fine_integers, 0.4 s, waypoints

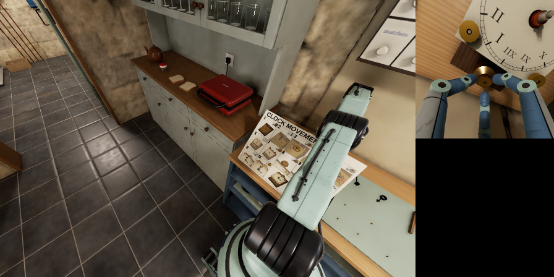R 70 -703 904, 0 3 -100, 100 -5 0, 32, tips 0 -24 147, 21 12 147, -21 12 146. Base. Camera 32 160 1529, 51 -42 -75, -64 -77 0
7015,-70345,90411,-22671,-21463,-377,3158,0,-2368,14679,2055,1214,14679,-2065,1188,14646,0,0,0

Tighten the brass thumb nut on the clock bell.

7015,-70345,89811,-11420,-29158,-399,3172,0,-2444,14694,2109,1234,14678,-1999,1164,14666,1,5,-4
